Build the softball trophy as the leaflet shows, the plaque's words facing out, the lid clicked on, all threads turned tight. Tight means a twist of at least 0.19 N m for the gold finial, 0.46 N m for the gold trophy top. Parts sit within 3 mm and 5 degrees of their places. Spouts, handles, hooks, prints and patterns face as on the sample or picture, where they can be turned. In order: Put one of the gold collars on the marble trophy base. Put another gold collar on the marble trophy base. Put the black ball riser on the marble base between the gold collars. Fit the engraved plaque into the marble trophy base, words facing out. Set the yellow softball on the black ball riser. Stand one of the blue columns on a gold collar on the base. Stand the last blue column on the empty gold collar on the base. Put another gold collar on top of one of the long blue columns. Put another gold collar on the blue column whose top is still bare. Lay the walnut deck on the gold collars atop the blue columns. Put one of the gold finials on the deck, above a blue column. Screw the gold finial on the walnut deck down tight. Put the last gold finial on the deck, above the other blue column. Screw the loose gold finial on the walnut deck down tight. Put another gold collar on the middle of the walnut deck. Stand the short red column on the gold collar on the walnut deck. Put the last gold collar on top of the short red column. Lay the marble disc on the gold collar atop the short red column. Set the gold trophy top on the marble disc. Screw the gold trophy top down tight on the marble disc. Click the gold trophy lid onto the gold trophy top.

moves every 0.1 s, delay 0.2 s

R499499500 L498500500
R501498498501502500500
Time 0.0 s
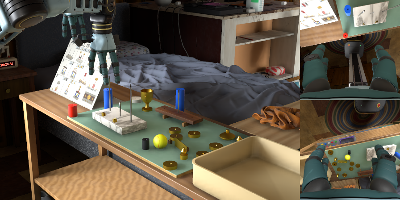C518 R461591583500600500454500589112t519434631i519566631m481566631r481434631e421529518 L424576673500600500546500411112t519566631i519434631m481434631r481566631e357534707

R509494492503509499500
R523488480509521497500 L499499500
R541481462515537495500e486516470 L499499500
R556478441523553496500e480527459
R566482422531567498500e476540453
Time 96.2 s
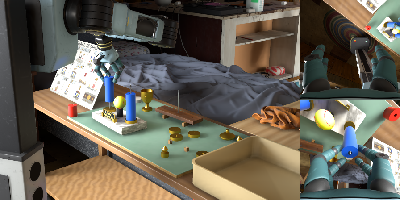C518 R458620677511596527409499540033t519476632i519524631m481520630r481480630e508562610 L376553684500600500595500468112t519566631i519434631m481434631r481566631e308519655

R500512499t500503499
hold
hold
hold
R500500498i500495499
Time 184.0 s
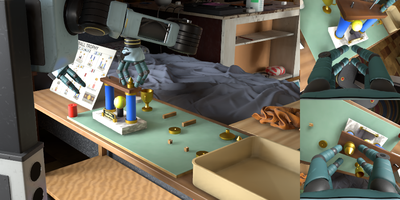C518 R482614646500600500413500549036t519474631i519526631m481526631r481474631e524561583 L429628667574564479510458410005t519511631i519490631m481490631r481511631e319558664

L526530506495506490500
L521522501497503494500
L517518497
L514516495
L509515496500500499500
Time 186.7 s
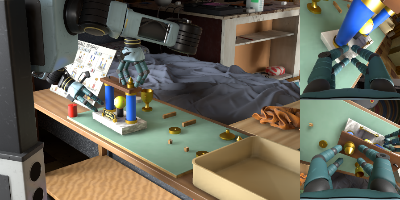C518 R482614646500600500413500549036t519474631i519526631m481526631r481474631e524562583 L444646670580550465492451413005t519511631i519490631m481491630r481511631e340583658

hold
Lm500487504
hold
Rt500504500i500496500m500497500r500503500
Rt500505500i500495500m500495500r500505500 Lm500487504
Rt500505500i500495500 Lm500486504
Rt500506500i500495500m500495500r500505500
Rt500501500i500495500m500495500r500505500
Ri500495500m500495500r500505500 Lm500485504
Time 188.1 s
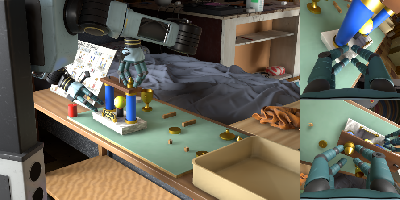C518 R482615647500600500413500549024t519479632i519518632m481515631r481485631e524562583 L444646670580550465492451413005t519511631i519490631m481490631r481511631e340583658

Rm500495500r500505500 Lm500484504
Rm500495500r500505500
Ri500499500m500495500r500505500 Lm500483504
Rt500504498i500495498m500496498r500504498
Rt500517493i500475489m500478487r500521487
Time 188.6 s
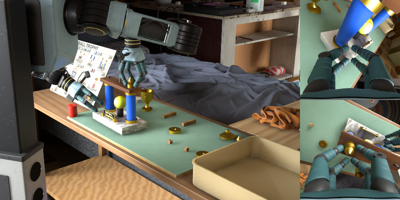C518 R482615647500600500413500549025t519479632i519520631m481509631r481492631e524562583 L444646669580550465492451413005t519511631i519490631m481490631r481511631e339583658

Rt500528486i500460476m500465472r500535472
Rt500533482i500456468m500460464r500540464 Lm500483504
R500498499500501500500
R501498499500506500500r500538465 Lm500482504
R501498498500514500500t500531483
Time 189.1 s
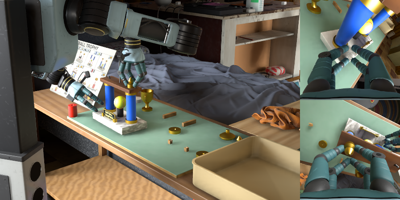C518 R482615647500600500413500549018t519482630i519516630m481505629r481495629e524562583 L444646669580550465492451413005t519511631i519490631m481490631r481511631e339583658

R502498498500520500500
R503498497500524500500
R503498497499525500500 Lm500482504
R502498497499526500500
R502498497499526500500 Lm500481504
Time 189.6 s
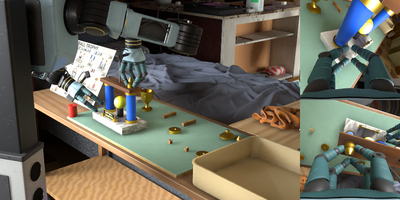C518 R482615646500600501422499563018t519482630i519516630m481505629r481496629e524562582 L444646669580550465492451413005t519511631i519490631m481490631r481511631e339583658

R502498496500526500500
R501498497500520500500 Lm500481505
hold
hold
hold
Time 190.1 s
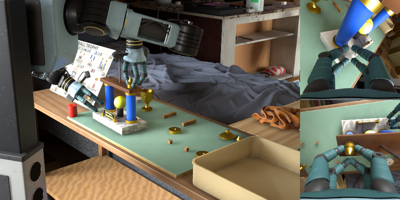C518 R483615645500600500447499585018t518482630i519516630m481505629r481496629e524562580 L444646669580550465492451413005t519511631i519490631m481489631r481511631e339583658

hold
Lm500481505
hold
hold
Lm500480505
R499497500
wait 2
R500497499500509500500
R501497498500516500500
R501497497500523500500
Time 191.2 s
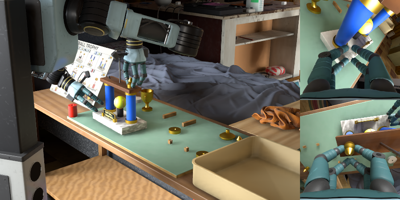C518 R483615645500600500450500587018t518482630i519516630m481505629r481496629e524562580 L444646669579550465492451413005t519511631i519490631m481489631r481511631e339583658

R501497496499525500500
R501497496499526500500
R500497496500525500500
R500497497500519501500e501496498 Lm500479504
hold
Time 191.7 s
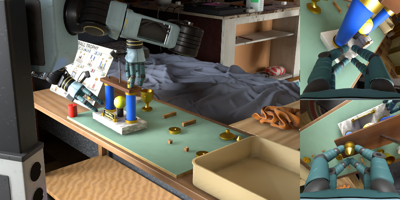C518 R484615644500600500477500597018t518482630i519516630m481505629r481496629e524562579 L444646669579550465492451413005t519511631i519490631m481489631r481511631e339583658

Ri499457467
hold
hold
R500498499500501500500
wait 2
R499497500
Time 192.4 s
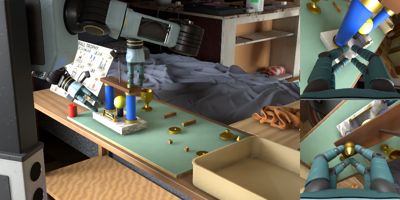C518 R484615643500600500489500599018t518482630i519516630m481505629r481496629e525562578 L444646669579550465492451413005t519511631i519490631m481489631r481511631e340583658

R499497499500505500500
R499497498500512500500
R499497498500515500500
hold
R500497499499507501500
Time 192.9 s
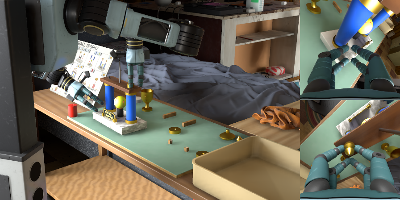C518 R484615643501600501495499600018t518482630i519516630m481505629r481496629e525562578 L444646669579550465492451413005t519511631i519490631m481489631r481511631e340583658

hold
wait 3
Rt500516493i499475487m500477485r500523485 Lm500479505
Rt500499500i500499500m500499500r500499500
Rt500498500i500502500m500502500r500498500
Rt500497500i500504500m500504500r500496500
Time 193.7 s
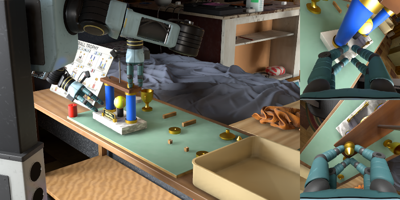C518 R484615642500600500502500600019t518481630i519517630m481505630r481495629e525562578 L444646669580550465492451413005t519511631i519490631m481489631r481511631e340583658

R499499500500501500500t501491500i500510499m500516500r500485500
Rt501487500i500513500m500520501r500481501
Rt501490500i500508500r500483501
Rt500499501r500489501
Rt500504500m500505500 Lm500480504
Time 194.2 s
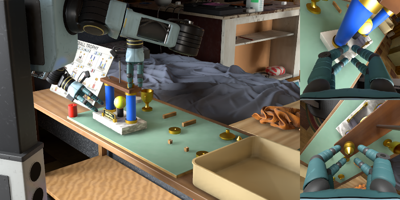C518 R484614642500600500503500600042t519469631i519528631m481521631r481480631e525562578 L444645669580549465492451413005t519511631i519490631m481489631r481511631e340583658

Rt500504500i500499500
R500494499t500502500
R500485499
R501476499500499500500
R504472498500497500500
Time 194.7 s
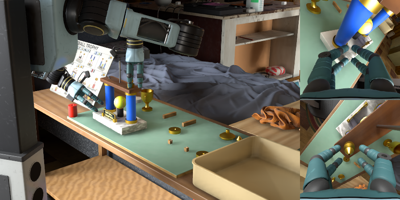C518 R484614642500600500503500600041t519471631i519529631m481528631r481472631e525562578 L444645669580550465492451413005t519511631i519490631m481489631r481511631e340583658

R510477496500493500500
R519489492500487500500
R530502487500480500500
R542513483500472500500
R552520479500465500500
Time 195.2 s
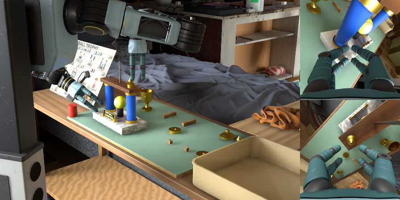C518 R487606641500600500495500600041t519472631i519528631m481528631r481472631e526558576 L444645669580549465492451413005t519511631i519490631m481489631r481511631e340583658

R559524475500460500500
R563526473500457500500
R565527472500455499500
R566527472500454499500
R567527472500454499500
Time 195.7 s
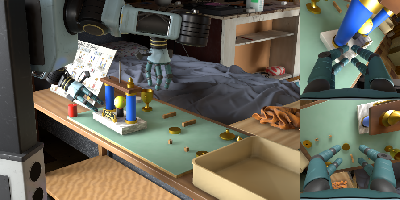C518 R507614633499600500451499587041t519472631i519528631m481528631r481472631e528552561 L444645669580550465492451413005t519511631i519490631m481489631r481511631e340583658

R567527472500454499500
R567527472500454499500
R567527472500454499500
R566527472500454499500
R566527472500454499500
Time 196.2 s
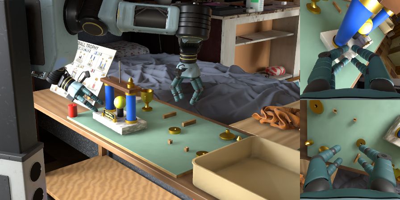C518 R533625623499600500410499544041t519472631i519528631m481528631r481472631e527545551 L444645669579550465492451413005t519511631i519490631m481489631r481511631e340583658

R566527472500454499500 Lm500481504
R563526473500456499500
R559525475500459499500
R550521478501464499500
R541518482500471499500
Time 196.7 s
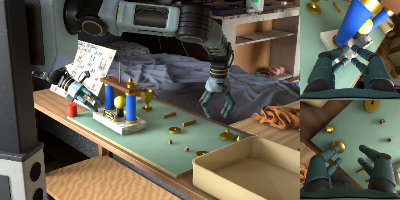C518 R558635612499600500401499487041t519472631i519528631m481528631r481472631e527546551 L444646669579550465492451413005t519511631i519490631m481489631r481511631e340583658

R529515487500478499500
R518515493500486499500
R508513497
R503509499
hold
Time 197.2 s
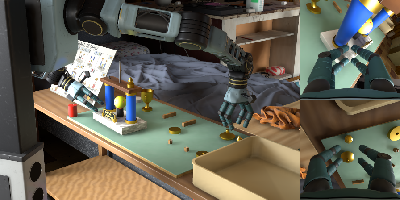C518 R572642606499600500411499455041t519472631i519528631m481528631r481472631e527552555 L444646669579550465492451413005t519511631i519490631m481489631r481511631e340583658

hold
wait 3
R499500500
R499501501
hold
hold
